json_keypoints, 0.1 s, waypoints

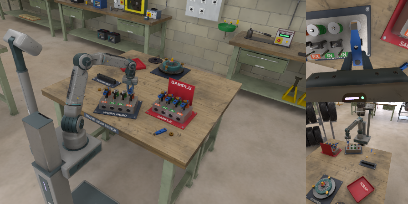R 572 -60 1150, 4 2 -100, 39 -92 0, 24. Base. Camera -642 -957 2050, 73 41 -55, 53 -85 6
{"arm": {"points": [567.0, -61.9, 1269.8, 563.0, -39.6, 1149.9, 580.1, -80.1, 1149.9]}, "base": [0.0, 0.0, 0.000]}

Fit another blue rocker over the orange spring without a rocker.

{"arm": {"points": [567.8, -61.3, 1259.8, 565.0, -44.2, 1139.9, 578.2, -75.4, 1139.9]}}
